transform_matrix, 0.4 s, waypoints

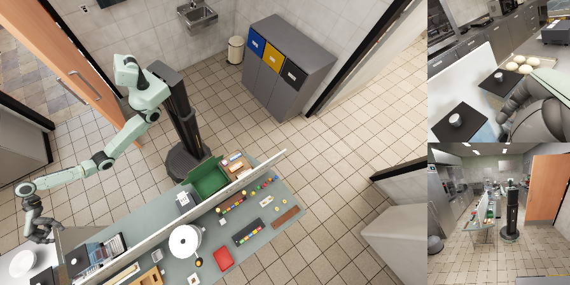R 840 156 425, -18 75 -64, 98 16 -9, 25, tips 20 26 149, 20 87 150, 8 52 90, -14 49 79. Base. Camera 260 739 1353, -29 -31 -91, -66 75 -4
matrix: -0.036 0.984 -0.176 0.840 0.647 0.157 0.746 0.156 0.762 -0.087 -0.642 0.425; gripper: 0.025; thumb: 0.020 0.026 0.149; index: 0.020 0.087 0.150; middle: 0.008 0.052 0.090; ring: -0.014 0.049 0.079
base: 0.000 0.000 0.000

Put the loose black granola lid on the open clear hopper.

matrix: -0.037 0.983 -0.180 0.838 0.647 0.160 0.745 0.152 0.761 -0.089 -0.642 0.427; index: 0.020 0.086 0.150; ring: -0.014 0.049 0.080
